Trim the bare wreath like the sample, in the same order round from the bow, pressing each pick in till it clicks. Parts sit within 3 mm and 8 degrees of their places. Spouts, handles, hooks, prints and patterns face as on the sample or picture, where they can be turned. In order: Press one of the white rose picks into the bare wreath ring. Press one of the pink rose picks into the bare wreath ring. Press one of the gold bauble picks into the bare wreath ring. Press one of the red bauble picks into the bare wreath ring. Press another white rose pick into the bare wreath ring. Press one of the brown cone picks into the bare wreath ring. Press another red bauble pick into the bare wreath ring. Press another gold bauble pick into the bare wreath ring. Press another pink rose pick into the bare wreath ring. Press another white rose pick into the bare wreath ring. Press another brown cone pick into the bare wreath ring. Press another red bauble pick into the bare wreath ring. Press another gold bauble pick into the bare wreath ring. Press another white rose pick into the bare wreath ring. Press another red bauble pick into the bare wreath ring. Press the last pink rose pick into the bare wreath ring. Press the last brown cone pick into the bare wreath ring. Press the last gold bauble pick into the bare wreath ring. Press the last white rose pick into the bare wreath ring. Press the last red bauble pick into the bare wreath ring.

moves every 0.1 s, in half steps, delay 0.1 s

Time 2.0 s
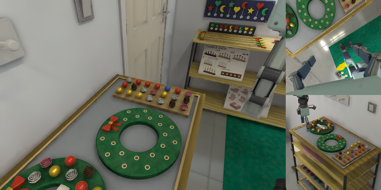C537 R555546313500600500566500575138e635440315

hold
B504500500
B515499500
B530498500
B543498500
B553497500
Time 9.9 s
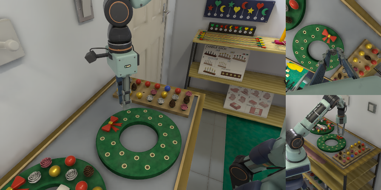C537 R485589361500600501454500589026e559474373

hold
R498504501
R498520501
R498538501
R498548501
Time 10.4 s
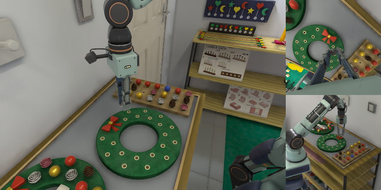C537 R485591361500600500454500589026e559475374

R500546500
R501538497
R500526500
R500522500
R500524500e494516507
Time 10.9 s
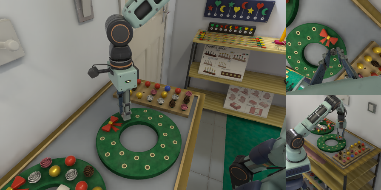C537 R484601361500600500454500589026e555480374

R500524500
R500530500
hold
hold
R500512500
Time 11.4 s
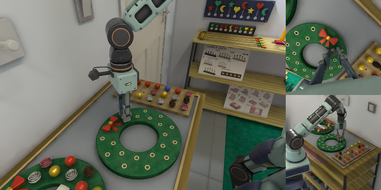C537 R484603361500600500455500589026e554482375

R500498500
R500494500
hold
hold
R500494500500500500510
R500494500500500500509
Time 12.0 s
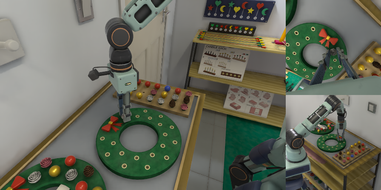C537 R484603361500600500455500589026e555481375

hold
hold
R500490500
R500470500
R509456512
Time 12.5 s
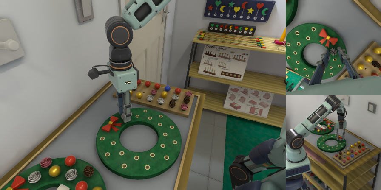C537 R484601361500600500455500589035e555481374

R525454533
R538464552500502500500
R548482566
R550496571500502500500
R550502571499504498500
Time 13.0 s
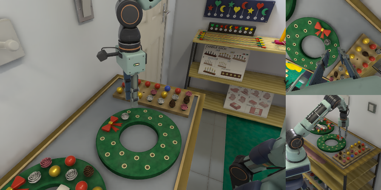C537 R492591371500600500455500589035e564472379

R552502572e541490536
R552502571e541492536
R550502571500502500500e541492532
R549504569e538494529
R544506561502502499500e532496524
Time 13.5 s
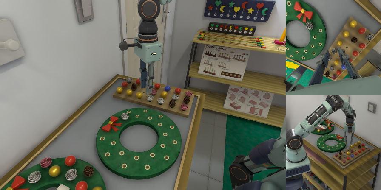C537 R506592393500600500458500591035e578468389

R535506549502502499500e524498519
R522504530500502500500e514500510
Re505500502
hold
hold
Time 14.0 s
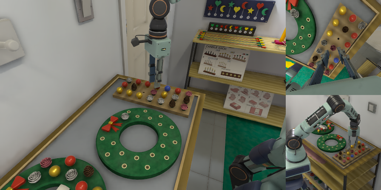C537 R513593402499600500459500591035e582468392

R500520500
R500540500
R500548500
R500542500
R500530500
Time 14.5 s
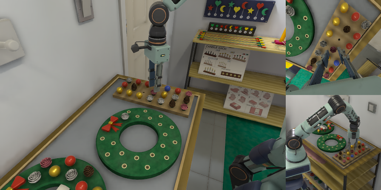C537 R513600402500600500459500591035e579472393

R500516500
R500506500
hold
hold
R500500500500500500481
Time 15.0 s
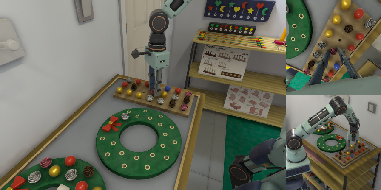C537 R513604402500600500459500591035e577474394

hold
hold
hold
hold
hold
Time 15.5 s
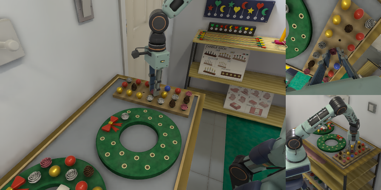C537 R513604402500600500459500591027e577474394

R500490500
R500470500
R495448493500498500500
R487432483499492498500
R470438466499488498500
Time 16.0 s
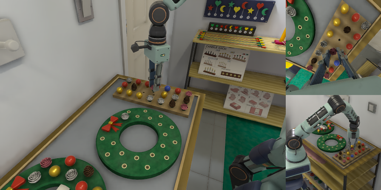C537 R512596401500600500457500590027e579470393

R450462444500486500500
R438484429500486500500
R433496422500488500500e453520477
R434500424500488500500
R438502429500486500500
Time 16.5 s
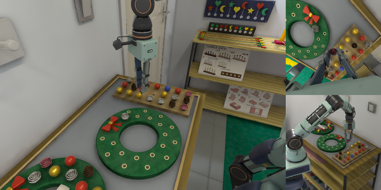C537 R498589384501600500447500585027e573470386

R447502438501486502500
R461500452501486502500
R477498472499490503500
R490500489
hold
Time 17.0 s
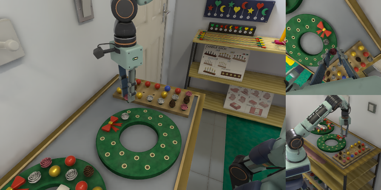C537 R487589371500600500438500578027e563475380

hold
R501500502
hold
hold
R501500502
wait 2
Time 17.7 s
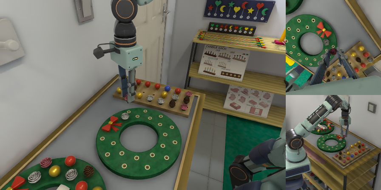C537 R487589371500600500438500578027e563475380

hold
R500520500
R503542501
R500550500
R500546500
R500536500
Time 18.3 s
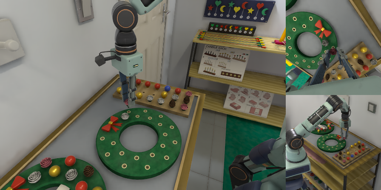C537 R487596372500600500438500578027e561478381

R500528500
R500524500
R500524500
R500524500
R501530502
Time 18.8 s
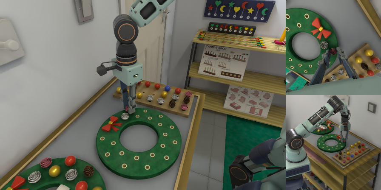C537 R487603371500600500438500578027e559482381

R501532502499500498500
hold
hold
R500514500
R500498500
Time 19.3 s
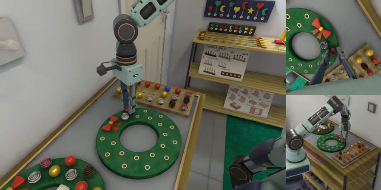C537 R487603371500600500438500578027e558482381

R500494500
hold
hold
R500492500500500500510
R500492500500500500508
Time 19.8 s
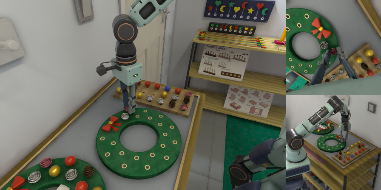C537 R487603371500600500438500578027e559482381

hold
hold
R500492500
R500472500e510488503
R499456515500506500500e517482506
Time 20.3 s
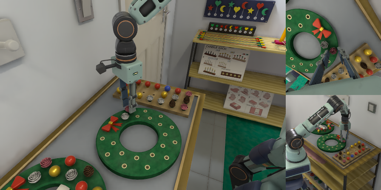C537 R487600371500600500438500578035e559481381

R499454539500514500500e521482509
R499464560500520500500e518490515
R497482573500522500500e512504521
R497498578500522500500e507516525
R497506580500522500500e503522525
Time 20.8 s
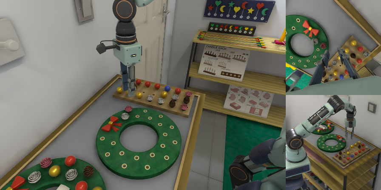C537 R487591385500600500450500587035e564478384

R497506573500522500500e501522521
R500508558502522499500e499518515
R498506535502518499500
R499502513
hold
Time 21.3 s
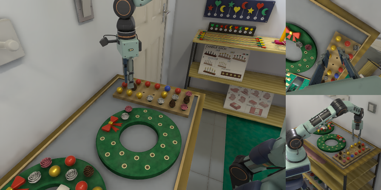C537 R486593400501600500467500594035e564483389

hold
hold
hold
R499500498
hold
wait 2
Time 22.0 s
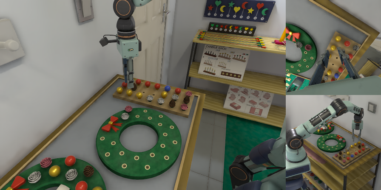C537 R486593400500600500467500594035e564483389

R501520497
R501540497
R499550498
R500544500
R500530500
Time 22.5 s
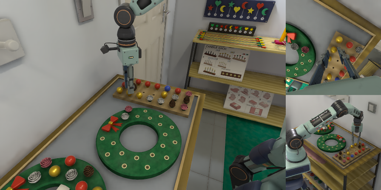C537 R486601400501600500467500594035e562486390

R500516500
R500508500
hold
hold
R500498500500500500480
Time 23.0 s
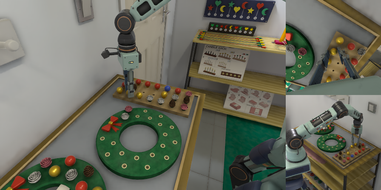C537 R486604400500600500467500594035e561489390

hold
hold
hold
hold
hold
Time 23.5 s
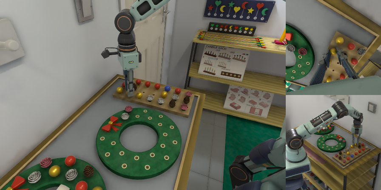C537 R486604400501600500467500594025e561489390

R500498500
R500480500
R501460497
R504440488500508500500
R507432474500516500500
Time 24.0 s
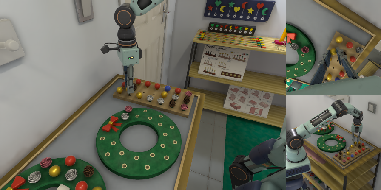C537 R486598399500600500468500595025e562486390

R511446449500518500500
R518472427500518500500
R522492420500518500500
R523498417497518499500
R525500416497518499500e503472469
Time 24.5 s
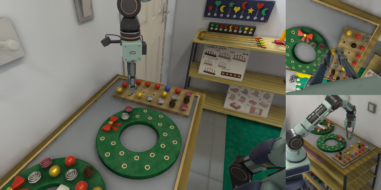C537 R491589382500600501484499599025e566473381

R522500420499518498500e503474467
R518500434500520500500e502480470
R512500453498518501500e500486477
R506500476497510499500e500492489
Re499498498
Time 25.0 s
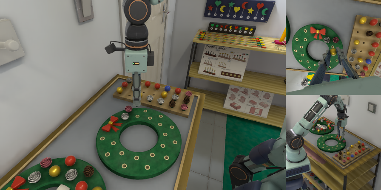C537 R495589365500600500501500600025e566466373

hold
R500502500500500500500
hold
R500504500
R500520500
R502538499
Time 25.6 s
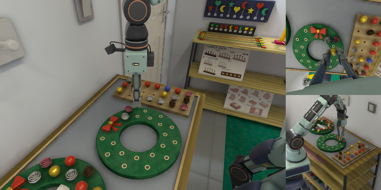C537 R496589365500600500501500600025e566466372

R500548500
R501546502
R500536500
R502528499
R500524500
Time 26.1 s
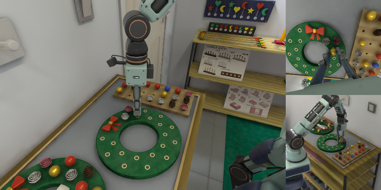C537 R496600365501600500501500600025e561472373

R500524500
R500524500
R500530500
R500532500
hold
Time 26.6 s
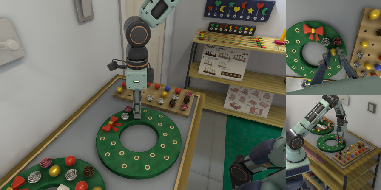C537 R496603365500600500501500600025e560473373

hold
R500514500
R500498500
R502494499
hold
hold
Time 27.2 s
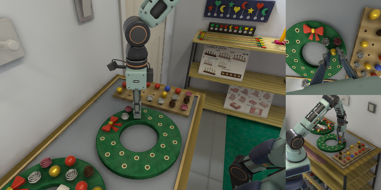C537 R496603365500600500501500600025e560473373

hold
R500494500500500500510
hold
R500494500
R500500500
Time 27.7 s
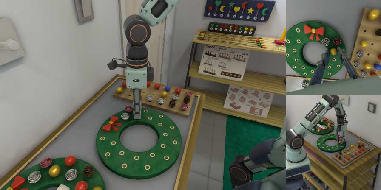C537 R496602365500600500501500600035e560472373

R500498500
R500480500
R501462504
R506454528
R513458557500500500500
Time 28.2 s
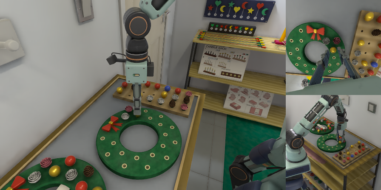C537 R496596366500600500501500600035e562470373

R516474579e533492539
R520490589e530504547
R520500595
R520502595
R520502595
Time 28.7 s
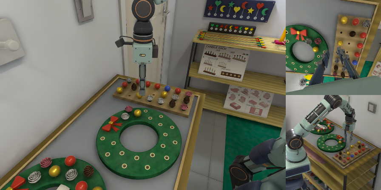C537 R501591388500600500501500600035e571468382

R519504593
R519504591
R519506587
R515504569
R510506550
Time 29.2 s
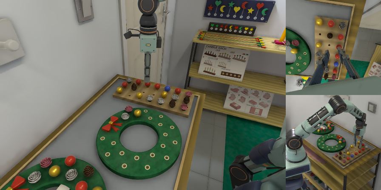C537 R506592413500600499501501600035e576473392

R505504524
hold
hold
hold
R499520498
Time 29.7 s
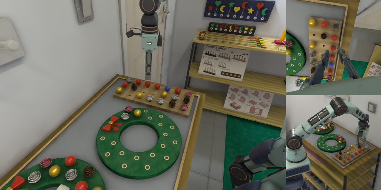C537 R506593417500600500501500600035e577475395

R499538498
R497546499
R497542499
R500532500
R500516500
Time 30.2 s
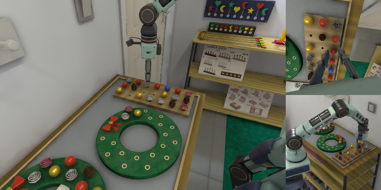C537 R506603417500600500501500600035e574479396

R500506500
hold
R500500500500500500481
hold
hold
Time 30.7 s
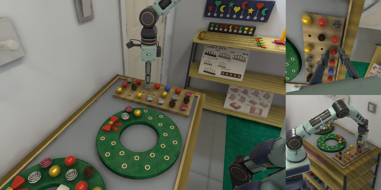C537 R506604417500600500501500600029e573481397

hold
hold
hold
R500498500
R500480500
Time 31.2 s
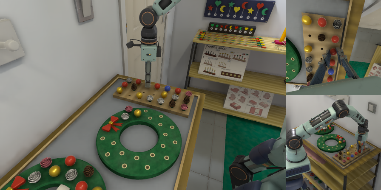C537 R506604417500600500501500600024e573481397

R499460498
R500440487e519468489
R499432473500498500500e521460482
R497448450
R495474429
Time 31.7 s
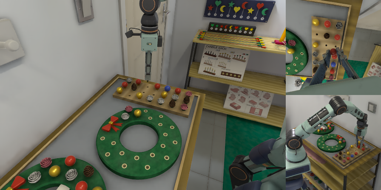C537 R506591413500600500501500600024e577474394

R493492417499498498500
R492498414
R492500414500498500500
R492500414
R494498415498498501500
